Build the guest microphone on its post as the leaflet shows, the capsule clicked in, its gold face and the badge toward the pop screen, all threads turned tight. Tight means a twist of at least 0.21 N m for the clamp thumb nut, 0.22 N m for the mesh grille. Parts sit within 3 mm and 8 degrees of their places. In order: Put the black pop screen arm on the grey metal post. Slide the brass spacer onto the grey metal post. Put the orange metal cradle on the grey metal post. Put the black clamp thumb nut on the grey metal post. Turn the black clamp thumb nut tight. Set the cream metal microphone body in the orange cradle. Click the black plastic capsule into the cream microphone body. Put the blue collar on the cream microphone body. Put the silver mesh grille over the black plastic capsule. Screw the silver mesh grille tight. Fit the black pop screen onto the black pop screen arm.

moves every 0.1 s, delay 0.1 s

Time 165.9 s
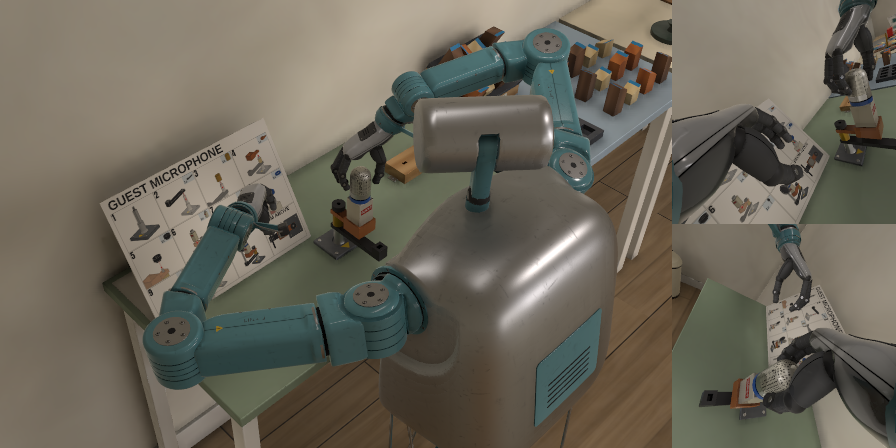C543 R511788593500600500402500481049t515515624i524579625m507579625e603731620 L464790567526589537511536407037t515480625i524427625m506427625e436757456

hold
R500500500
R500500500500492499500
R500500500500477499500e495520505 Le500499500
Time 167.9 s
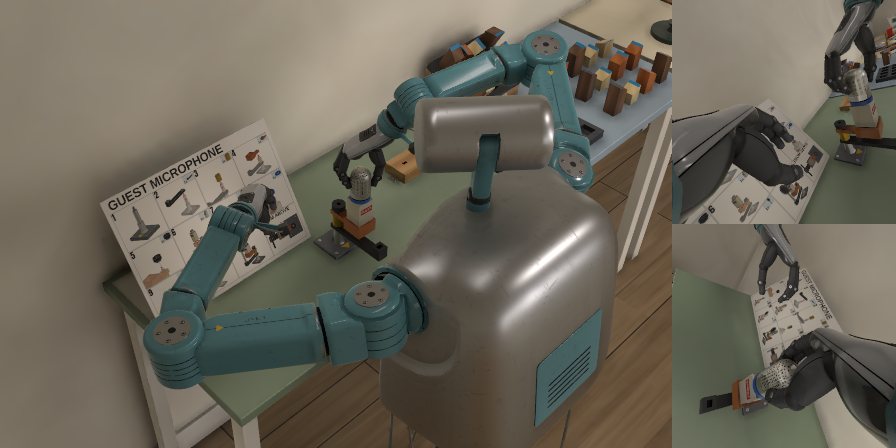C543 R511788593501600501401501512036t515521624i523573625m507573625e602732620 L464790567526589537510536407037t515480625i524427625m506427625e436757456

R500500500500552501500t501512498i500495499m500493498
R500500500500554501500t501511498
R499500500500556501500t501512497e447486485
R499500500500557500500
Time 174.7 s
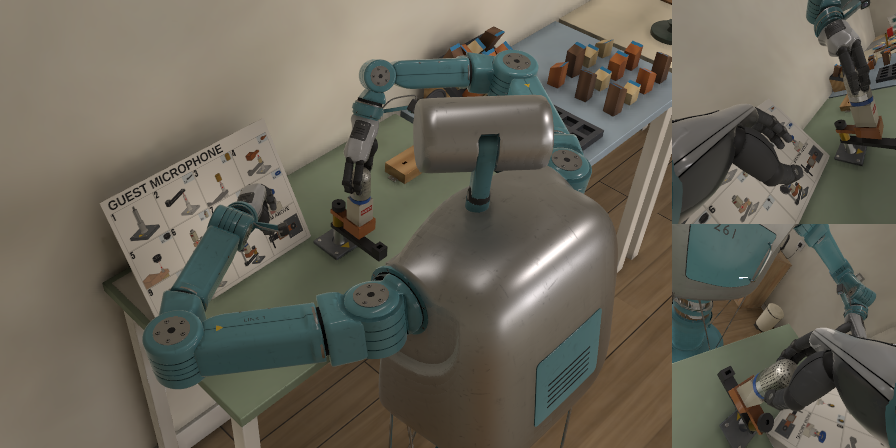C543 R511788593500600500464500407039t515519625i524574626m506574626e589744621 L464790567526589537511536407037t515480625i524427625m506427625e436757456

R500501500501524500500t501513498i499494499m500495498
R501500500501550500500t501515497i499493499m500494498
R501500500500556500500m500494498e544486503
R500500500500553501500t503514497i499493499e535478499
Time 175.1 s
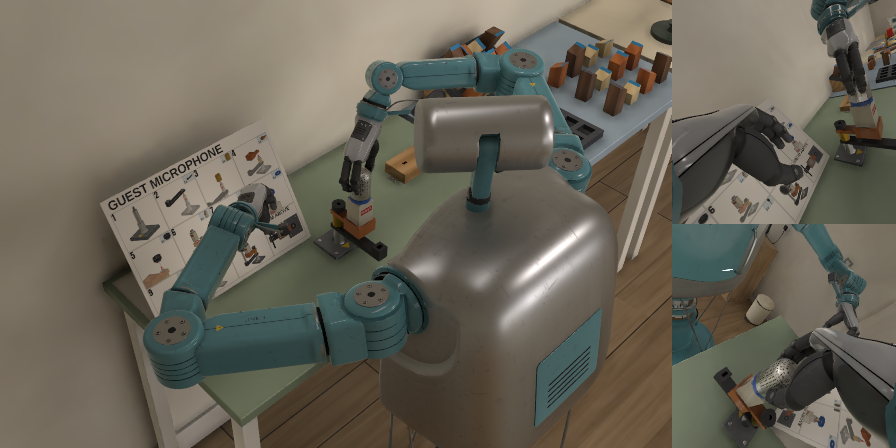C543 R511789593501600501435501424036t514521624i524573625m506573625e592743621 L464790567526589537510536407037t515480625i524427625m506427625e436757456

R500500500500547501500t503513497e525475497
R500500499500543501500t503512497
R500500499500542500500
R500500499500542500500e496478495
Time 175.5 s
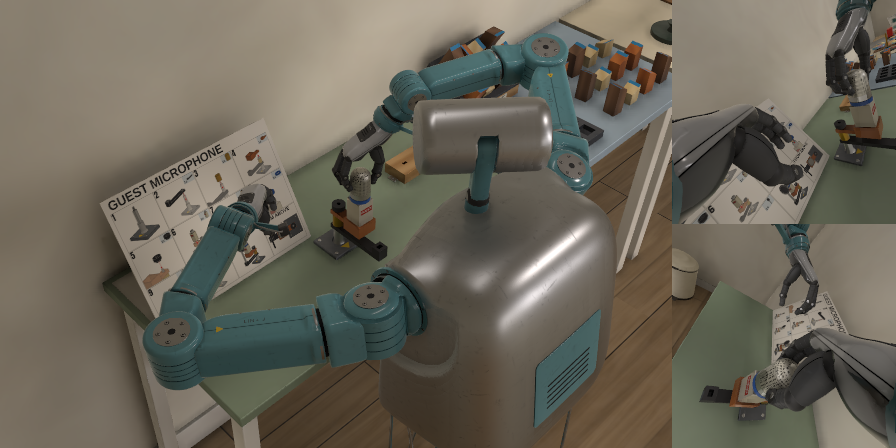C543 R511789593501600500402501482036t515521624i523573625m506572625e602734620 L464790567526589537511536407037t515480625i524427625m506427625e436757456

R500500499500544501500
R500500499501546501500t502514497
R500500500501549500500e465484493
R499500500500553500500
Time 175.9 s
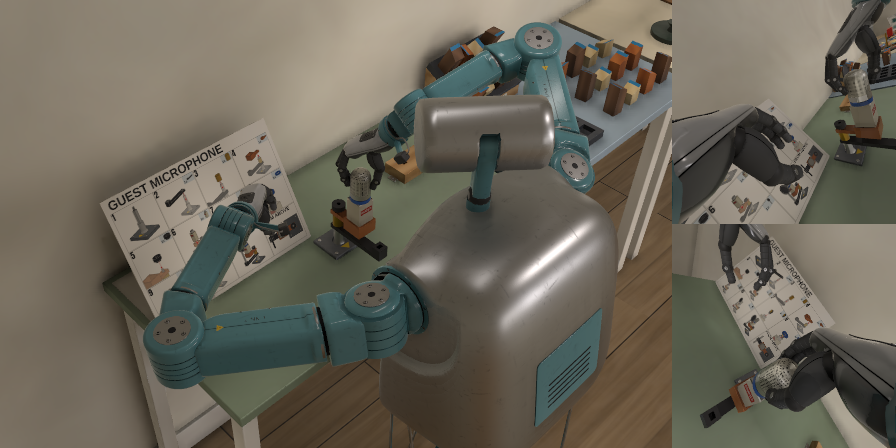C543 R511789593500600500411500545036t515521624i523573625m506572625e597727619 L464790567526589537510536407037t515480625i524427625m506427625e436756456

R499499500501556500500e447485485
R499499500501557500500e444486479
R499500500501557500500t501510498i500495499m500496499
R500500500501557499500t500503500i500498500m500499500e452495476
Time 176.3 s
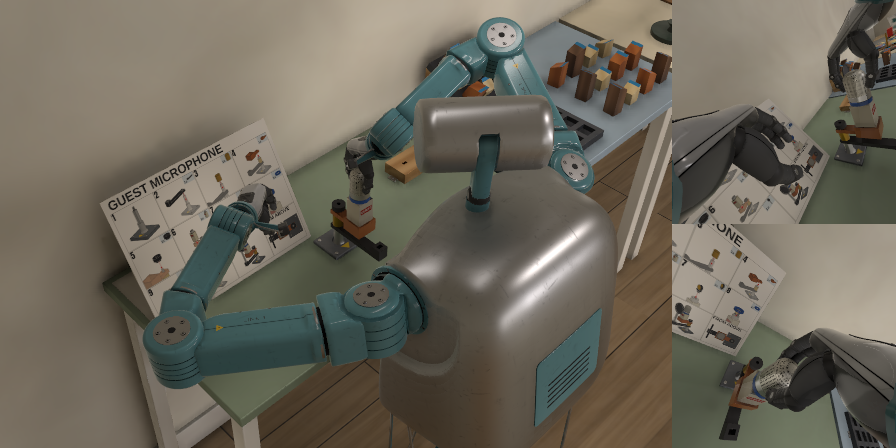C543 R511789593499600499471501596036t515521624i524573625m507572625e577721613 L464790567526589537510536407037t515480625i524427625m506427625e436757456

R500499499501547499500t500499500i500501500m500501500
R500499499501507499500t501499500i500502500m500501500e492497494
R500500500500466499500t501498500i500502500m500502500
R502500501500446500500t501498500i500503500m500503500e542498519
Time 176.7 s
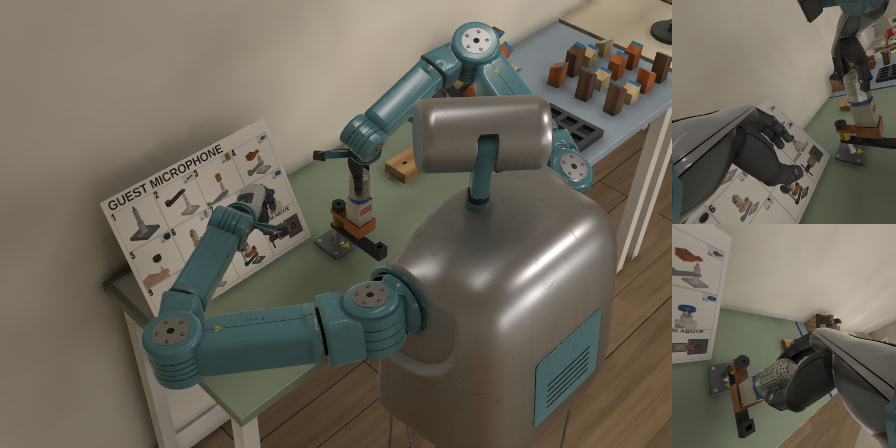C543 R510789593500600500506500600040t515519624i524575626m507574625e565720607 L464790567526589537511536407037t515480625i524427625m506427625e436757456

R501500500500443500500t500496500i500504500m500504500
R500500499500443500500e553509520
R500501500500443500500
R501500500500445500500
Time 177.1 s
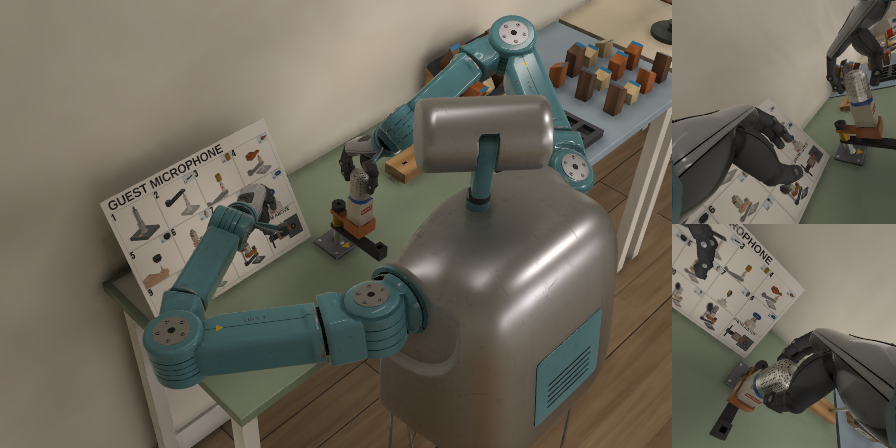C543 R511789593501600500431500572047t515516624i524579626m507578625e584721615 L464790567526589537511536407037t515480625i524427625m506427625e436756456

R501500500499448500500e540516508
R500500500499452500500
R499499501499456500500
R499499501499459500500
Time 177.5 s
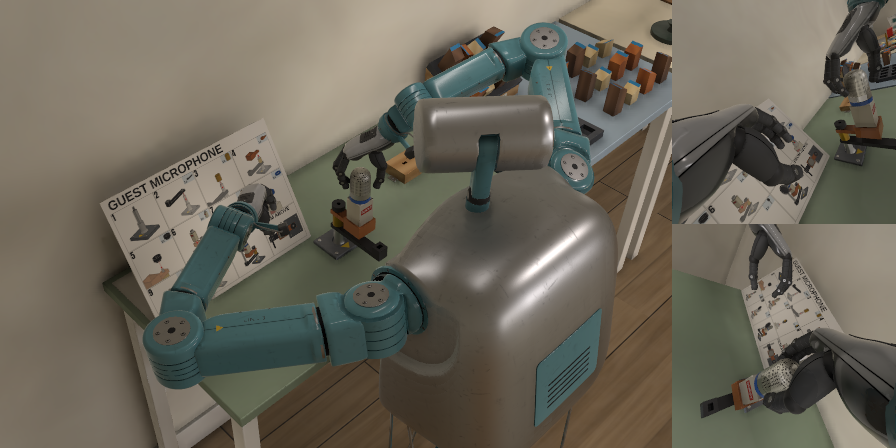C543 R511789593501600501400501507048t515515624i524579626m507578625e601727619 L464790567526589537511536407037t515480625i524427625m506427625e436757456

R499499501499460501500
R499500500500460501500e493533507
R499501501500457500500t500505500i500495500m500496500e484538507
R500501501500450499500t500506500m500495500
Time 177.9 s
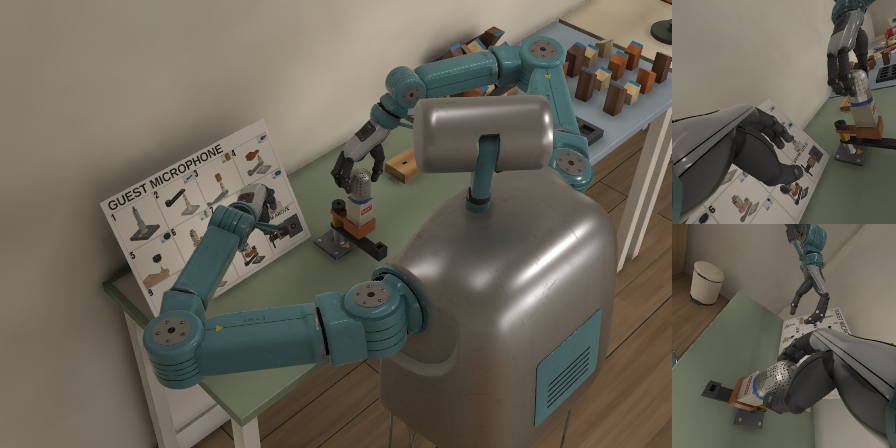C543 R511789593500600500413500450048t515515624i524579626m507578625e601736621 L464790567526589537511536407037t515480625i524427625m506427625e436757456

R500500500500445500500i500495500m500495500
R500500499500443500500t500501500i500499500m500499500
R500500499500460500500t501506499i500497499m500498499e465503494
R499500500501502500500t501512498i499494499m500495498
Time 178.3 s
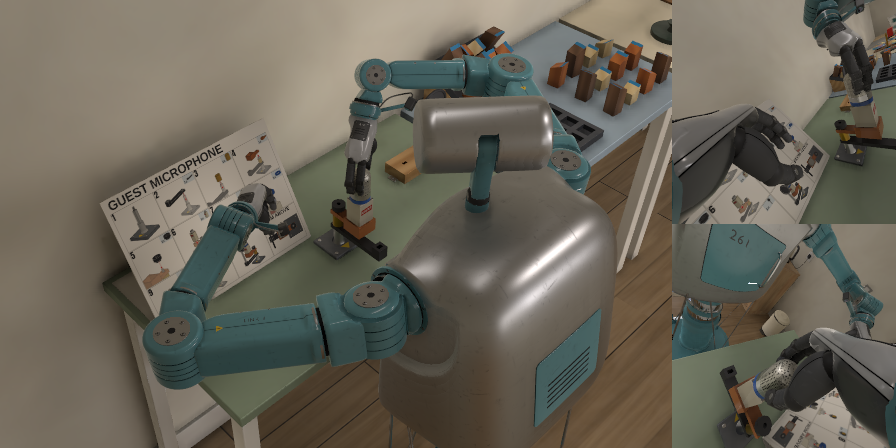C543 R511789593500600499472499404040t515519624i524574626m506574625e586746621 L464790567526589537511536407037t515480625i524427625m506427625e436757456

R500500501502539499500t501517497i499492499m500493498
R502501501501555500500t501515497i499493499e543487504
R500500500500555501500t501516497i499492499m499491498
R500500499500550501500i499491498e529478498
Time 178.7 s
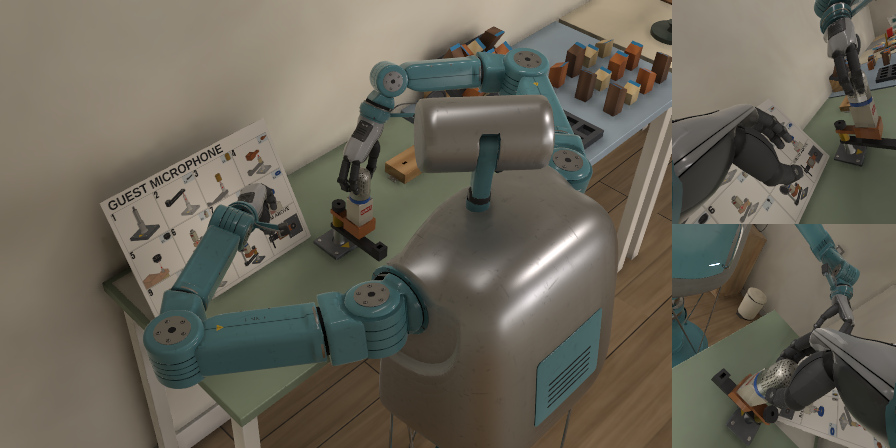C543 R511789593501600501428501431036t515522624i524573625m507574625e594743622 L464790567526589537510536407037t515480625i524427625m506427625e436757456

R500500500500545501500
R500500500500531501500m500492498
R500500500499515501500
Rt501513498i499495499m500494499
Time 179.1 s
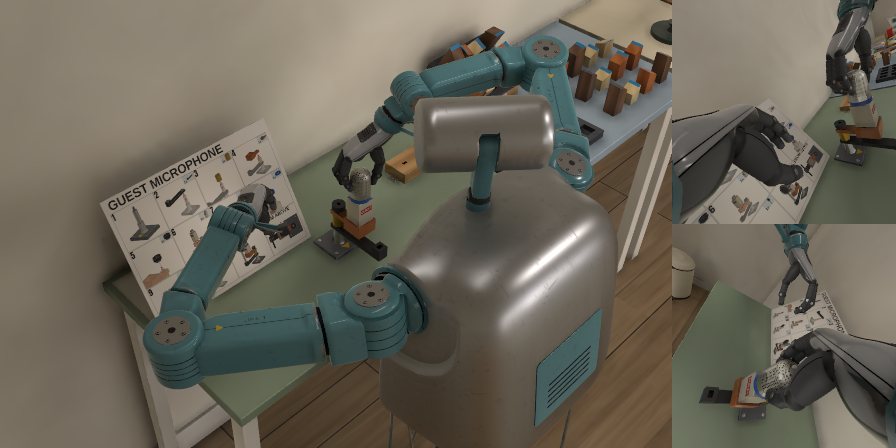C543 R511789593500600501402500478036t515521624i524572625m506573625e603736621 L464790567526589537510536407037t515480625i524427625m506427625e436756456

Rt501510498i499496499m500495499
hold
R499500500500504500500t501509499m500495499
R500500500500518499500
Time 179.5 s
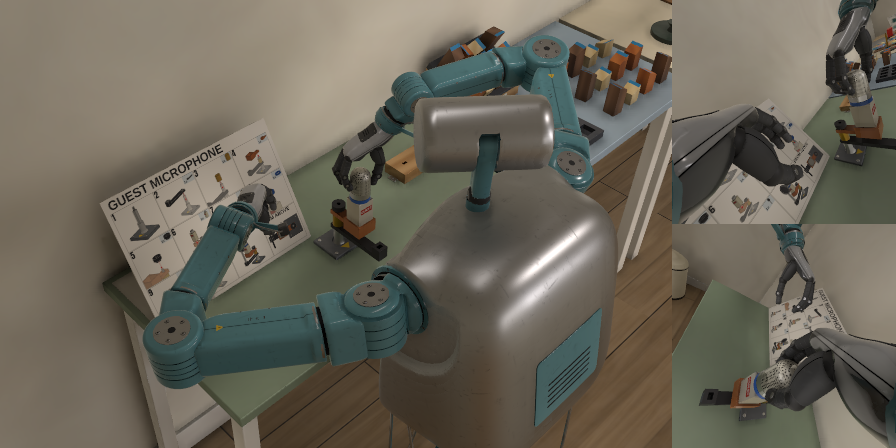C543 R511789593500600500402500481037t515521624i524572625m506573625e603735621 L464790567526589537510536407037t515480625i524427625m506427625e436756456

R500501500500533499500t502511498
R500501500501543500500
R500500501501548501500t502512497i500495499m500494498
R500500501500551501500t501514497i499493499m500493498
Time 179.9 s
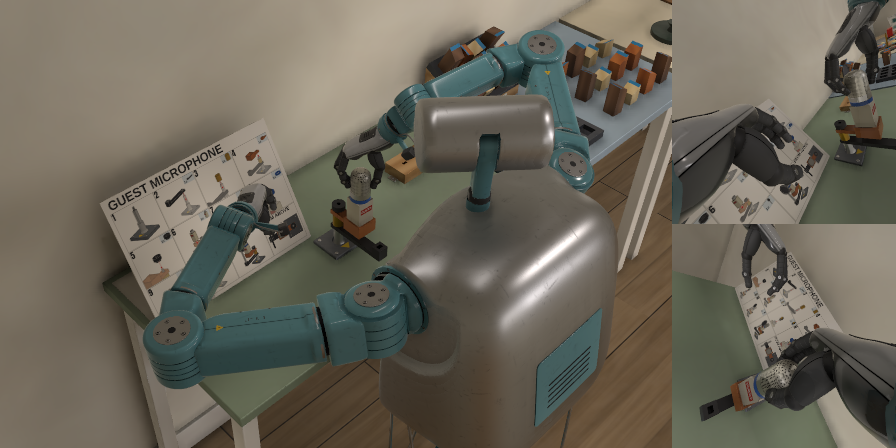C543 R511789593501600501404501529037t515521624i524573625m506574625e600732620 L464790567526589537510536407037t515480625i524427625m506427625e436756456

R499500500500554501500t501516497i499492499m500492498e453484490
R499500500500556500500
R500500500500558500500
R500501500500558500500t501511498i499495499m500495499e448489477
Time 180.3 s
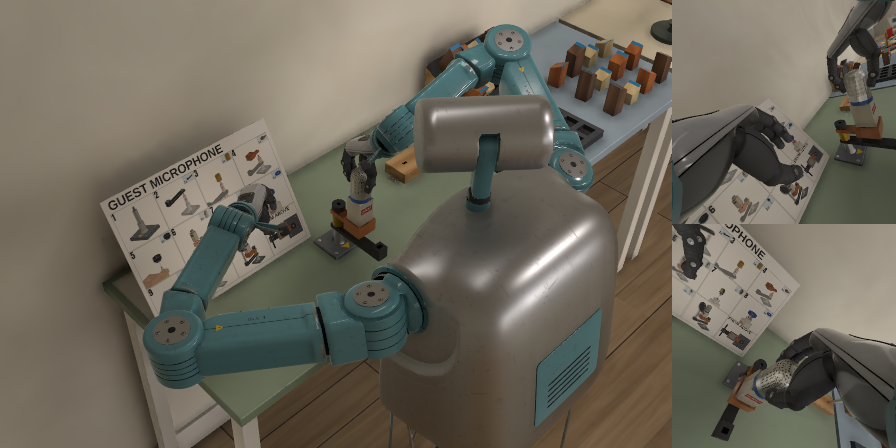C543 R511789593500600500453500589036t515521624i524572625m507573625e582727617 L464790567526589537511536407037t515480625i524427625m506427625e436756456

R500501499500557500500t500502500i500499500m500499500e454475469
R500500499501543500500t500499500i500501500m500501500e468467468
R500500500501502500500t500499500i500502500m500502500
R501500501500463500500t500498500i500502500m500502500
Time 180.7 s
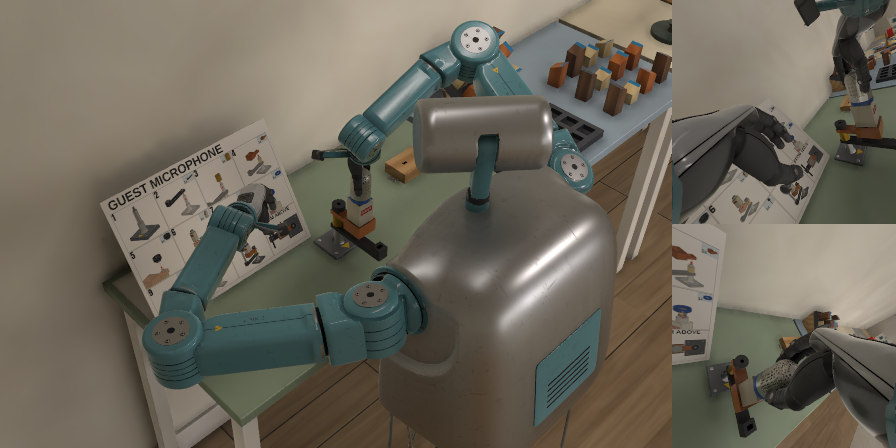C543 R510789593500600501518499598039t514520625i524573625m507575625e564718606 L464790567526589537511536407037t515480625i524427625m506427625e436757456

R502500501499446500500t500498500i500503500m500502500
R501500500500443500500t500496500i500504500m500504500
R499500499500442500500t500496500m500503500
R500500499500443500500e555514518
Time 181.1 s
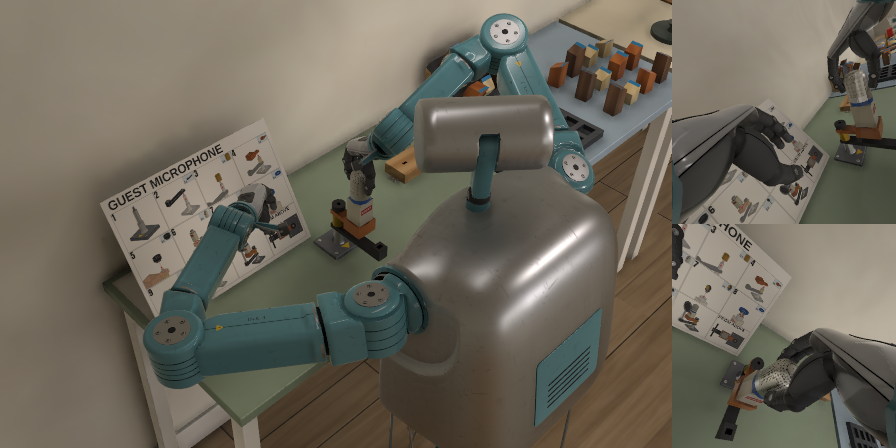C543 R511789593500600500446500584046t515517625i524577625m507578625e579719612 L464790567526589537510536407037t515480625i524427625m506427625e436757456

R500499500500445500500t500499500i500501500
R500499500500447500500
R500500500499452500500
R500500501499457501500
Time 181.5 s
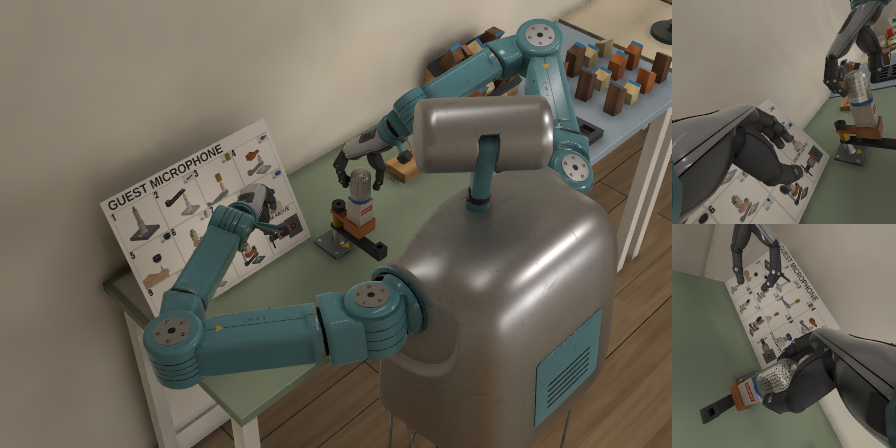C543 R511789593502600501402501521049t515515625i524578625m507579625e598725618 L464790567526589537511536407037t515480625i524427625m506427625e436757456

R499499501499459501500
R499499501499460501500
R499499500500460501500e492532507
R500500500500458500500t500505500i500495500m500495500e485537507
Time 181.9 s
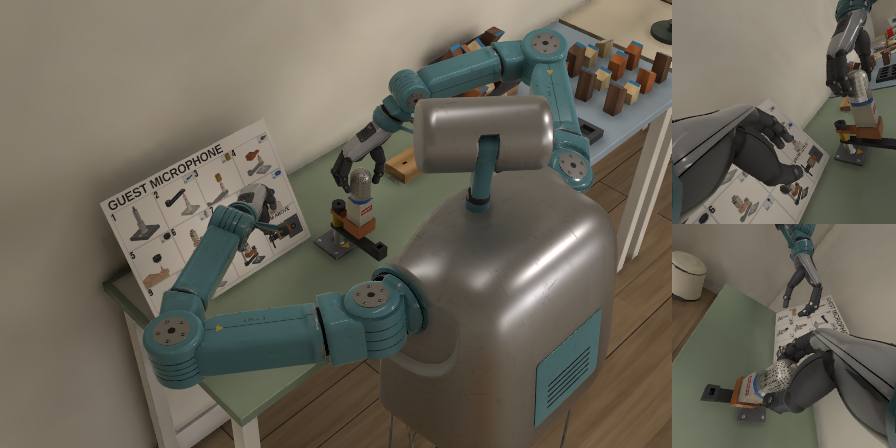C543 R511789593500600500407501463049t515515625i524578625m507579625e602731620 L464790567526589537511536407037t515480625i524427625m506427625e436757456

R500501501500451499500t500506500
R499501500500446500500i500495500m500495500
R499500499500443500500t500501500i500499500m500499500
R500500499500460500500t501506499i499497499m500497499e465503494
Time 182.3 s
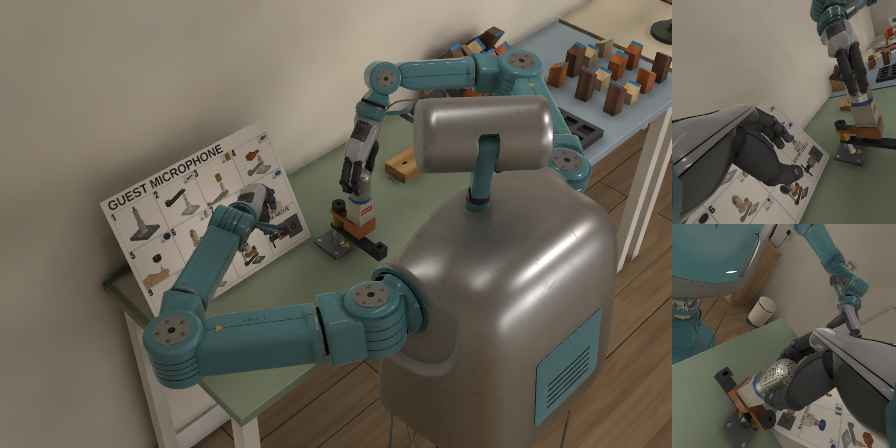C543 R511789593500600500455500411040t515519625i524574626m507574626e591744621 L464790567526589537511536407037t515480625i524427625m506427625e436757456

R500500500500502500500t501512498i499494499m499495498
R501500501501539499500t501517496i499492498m499492497
R502500501501555500500e545488505
R500500500501555501500t502516496i499491498m500492498
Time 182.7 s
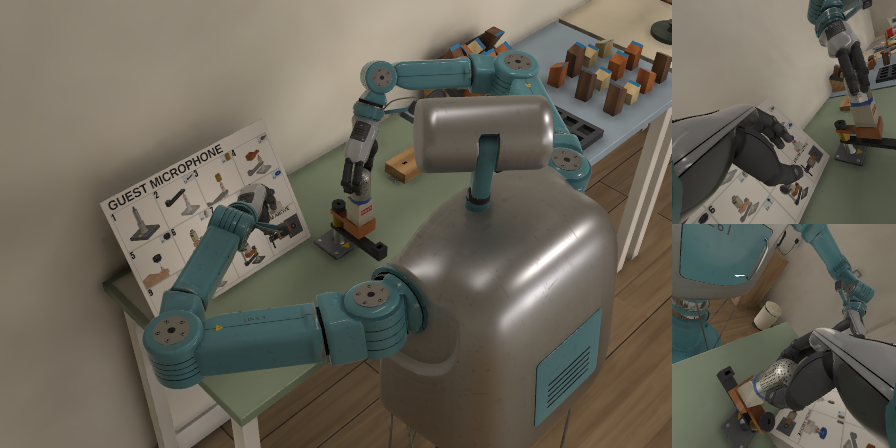C543 R511789593501600500443501418036t514521624i524573625m506573625e589744621 L464790567526589537510536407037t515480625i524427625m506427625e436757456

R500500500500550501500t502516497i499491499e528476497
R500499500500545501500 Le501502500
R500500500500542501500
R500500500500542500500e499479495
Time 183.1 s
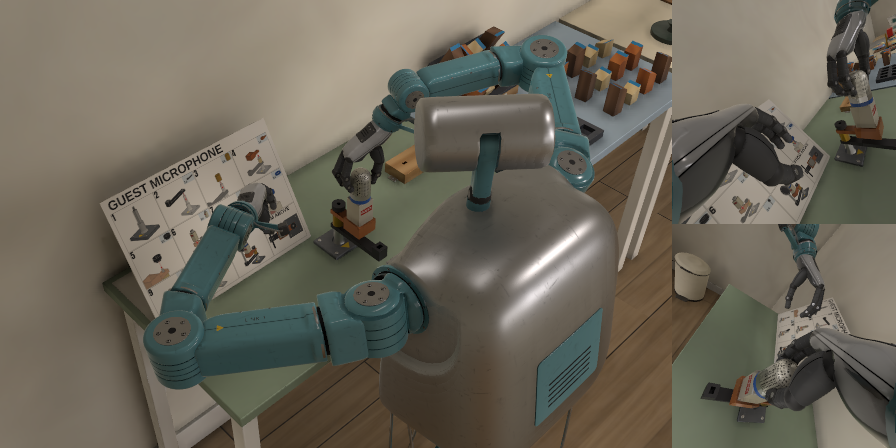C543 R511789593501600501403501474036t514521624i524573625m506573625e602735621 L464790567526589537510536407037t515480625i524427625m506427625e436757456

R500500500500543500500t502514497i499492499
R500500500500546501500t501513498i499493499m500493499
R500500500500550501500t501512498m500494499e469484494
R500500500500553500500t501511498i499494499
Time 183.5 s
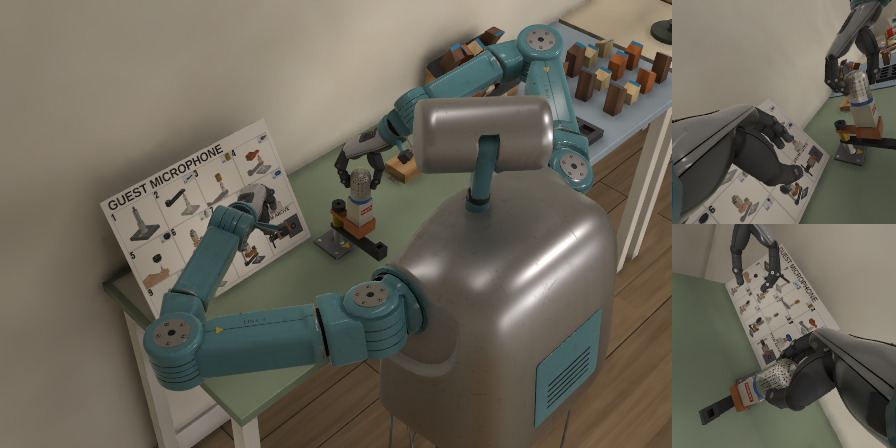C543 R511789593500600500407500538036t515521624i524573625m506573625e599729619 L464790567526589537510536407037t515480625i524427625m506427625e436758456

R499500500500555500500t501510498i499495499m500495499e449483486
R499500500500557500500t501509498m500496499
R500500500500557500500t501508499i499496499e447491479
R500500499500557500500t501504500i500498500m500498500e451494477
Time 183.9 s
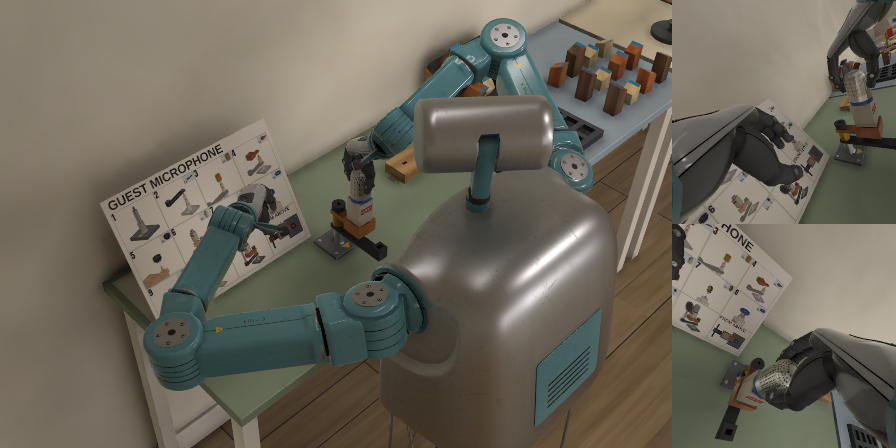C543 R511789593500600500463500593037t514520624i524572625m506573625e579722614 L464790567526589537511535407037t515480625i524427625m506427625e436758456

R500500499500556500500t501500500i500501500m500501500e457493475
R500500499501524500500t502499500i500501500
R500500500500480499500t502499500i500502500m500502500
R501501500499452499500t501498500i500502500m500502500
